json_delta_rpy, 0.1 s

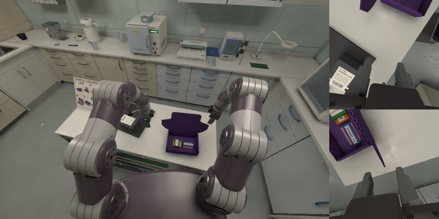R 477 -351 262, 5 6 -100, 90 -44 2, 44. L 476 69 269, 2 -5 -100, -100 1 -2, 44. Base. Camera 19 -7 954, 63 -4 -77, -7 -100 0

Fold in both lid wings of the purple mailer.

{"right": {"position": {"x": 1.1, "y": 2.0, "z": -8.7}, "rotation": {"roll": 0.2, "pitch": -0.3, "yaw": 3.3}}, "left": {"position": {"x": 11.3, "y": -18.2, "z": -5.1}, "rotation": {"roll": -0.4, "pitch": -0.2, "yaw": -2.0}}}
